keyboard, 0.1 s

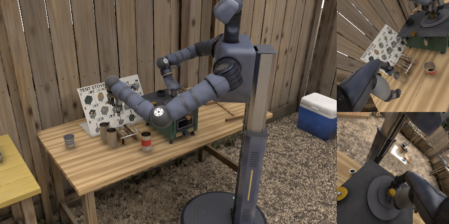R 46 882 1863, 2 100 0, 58 -1 -82, 16, tips 14 32 124, 24 63 125, 6 63 125, -10 43 56, -22 42 51. L -250 831 1614, -1 100 0, 10 0 -100, 47, tips 15 -16 124, 24 -78 125, 6 -78 125, -10 -40 66, -21 -40 59. Base. Camera 1836, 0 46 89, 100 -1 0

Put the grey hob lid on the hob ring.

R> z2 thumb 0 -2 0 index 0 2 0 middle 0 2 0 L> d10 f12 w9 q3 z25
